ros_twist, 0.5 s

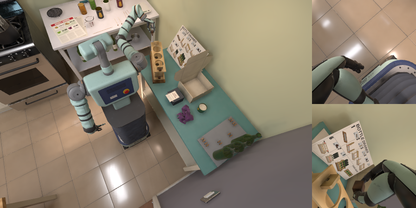R 382 -516 1114, -54 9 -84, -41 -90 17, 9, tips 13 24 104, 13 55 105, 6 38 53. L 33 268 468, 15 -77 -62, -1 -63 78, 81, tips 13 10 103, 18 -89 104, 3 -90 105. Base. Camera -629 60 2036, 36 -25 -90, -49 -87 4

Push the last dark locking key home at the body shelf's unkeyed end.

right_twist: {linear: {x: 0.039, y: -0.026, z: -0.184}, angular: {x: 0.01, y: -0.02, z: 0.01}}
right_gripper: {position: 0.000}
right_thumb: {thumb_x: 0.000, thumb_y: 0.000, thumb_z: 0.000}
right_index: {index_x: 0.000, index_y: 0.000, index_z: 0.000}
right_middle: {middle_x: 0.000, middle_y: 0.000, middle_z: 0.000}
left_twist: {linear: {x: 0.000, y: 0.000, z: 0.000}, angular: {x: 0.00, y: 0.00, z: 0.00}}
left_gripper: {position: 0.081}
left_thumb: {thumb_x: 0.000, thumb_y: 0.000, thumb_z: 0.000}
left_index: {index_x: 0.000, index_y: 0.000, index_z: 0.000}
left_middle: {middle_x: 0.000, middle_y: 0.000, middle_z: 0.000}
cmd_vel: {linear: {x: 0.000, y: 0.000}, angular: {z: 0.000}}
